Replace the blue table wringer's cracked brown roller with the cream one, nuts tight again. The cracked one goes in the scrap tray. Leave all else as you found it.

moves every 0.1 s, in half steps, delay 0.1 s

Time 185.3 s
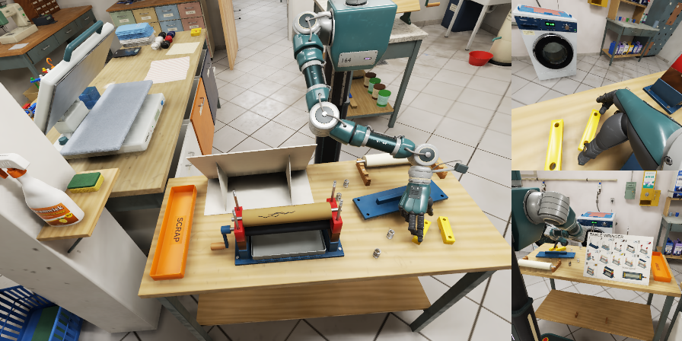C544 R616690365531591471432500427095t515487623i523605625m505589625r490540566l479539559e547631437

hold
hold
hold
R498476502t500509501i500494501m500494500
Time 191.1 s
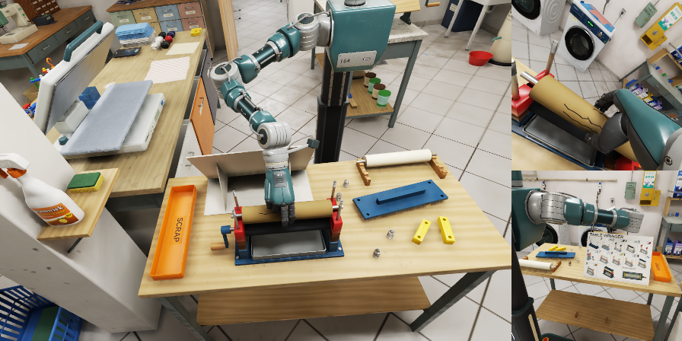C544 R508653363500600500504500400043t515519624i523577625m506577625r491540560l479539554e470599462

R504410501t502529492i499484497m499485496l500501498
R502408502t502525493i498486497m499487496
R501406504t502523495i499488498m500488497r500501499l500501499
R501408506t501521495m500489497l500501499
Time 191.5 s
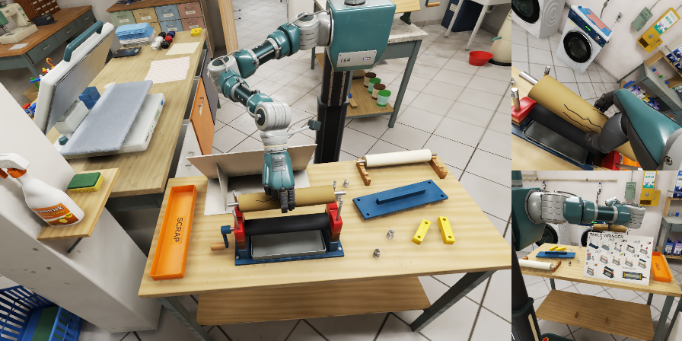C544 R508637363500600500503500400043t515518624i524577625m506577626r490541557l479540552e469594462

R500420508500496502500t502525494i499487498m500487496r500501499
R499442513502490502500t502527493i498486498r500501499
R495464515502480502500t502532491i498483497m499484495r500502499
R493474516502468502500t503535489i498482496m499483494
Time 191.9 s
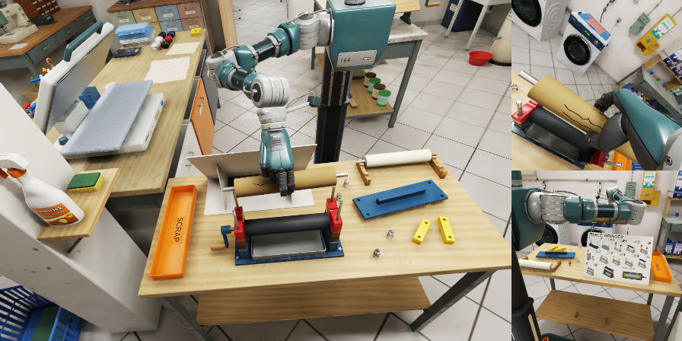C544 R507624364500600500505500400044t515518624i524576625m507577625r490542556l478541551e469589462

R493480516503462503500
R494484518503460503500t503534490m499484495
R494488520503458503500e495494507
R493492522503458503500t503532490i499484496e495494507
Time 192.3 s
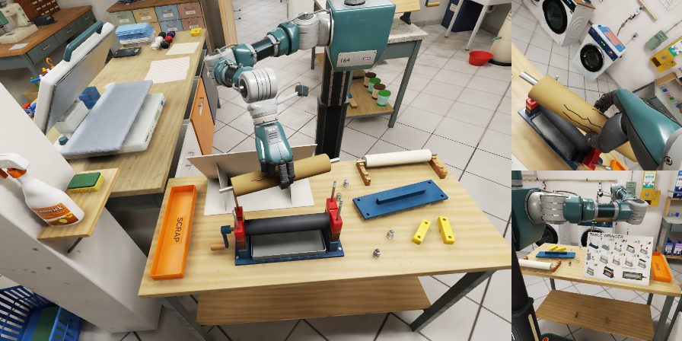C544 R505620367498600502530502405043t515518624i524576626m506576625r490543556l478541551e468588464

R493494522502460502500t503531491i499484497m500485496
R493494522502460502500t502530492i499485497m500486496
R493494524503460503500
R491494525503458503500t502528492i498486497
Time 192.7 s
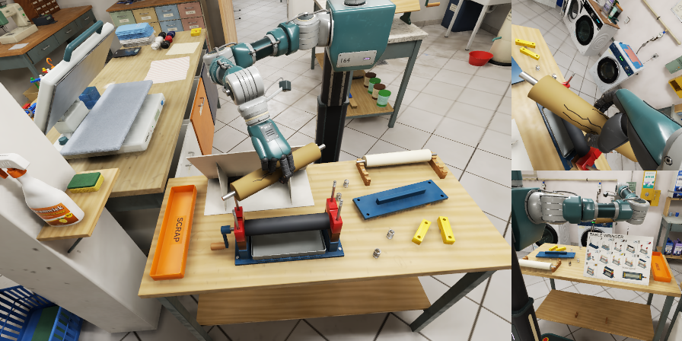C544 R504619371496600502553504415043t515518624i524576626m506576625r490543556l478541551e467588465

R491494525503458503500t502528493m499486496
R491494523503460503500i499486497
R493494522503460503500t502529492
R493494522505460503500
